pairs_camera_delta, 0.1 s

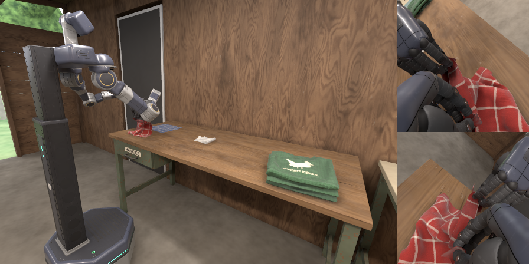R -422 -97 1494, -2 96 26, -79 -18 59, 0, tips 16 43 122, 21 56 125, 4 55 125, -12 52 122, -27 54 109. L -531 -122 1576, -2 97 26, -79 -18 59, 0, tips 16 -42 123, 21 -57 125, 4 -57 124, -12 -53 121, -27 -55 109. Base. Camera 1243, 2 -96 -26

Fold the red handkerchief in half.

R: position x=+8 y=+7 z=+13 rotation rx=+0.2 ry=+0.0 rz=+0.0 thumb thumb_x=+1 thumb_y=+5 thumb_z=-2 index index_x=-1 index_y=-4 index_z=-1 middle middle_x=+0 middle_y=-1 middle_z=+0 ring ring_x=+0 ring_y=+0 ring_z=+0 little little_x=+0 little_y=+0 little_z=+0 | L: position x=+8 y=+7 z=+13 rotation rx=+0.1 ry=+0.0 rz=+0.0 thumb thumb_x=+0 thumb_y=-6 thumb_z=-2 index index_x=+0 index_y=+4 index_z=-1 middle middle_x=+0 middle_y=+1 middle_z=+0 ring ring_x=+0 ring_y=+0 ring_z=+0 little little_x=+0 little_y=+0 little_z=+0 | base forward=+0 left=+0 turn_left=+0.0
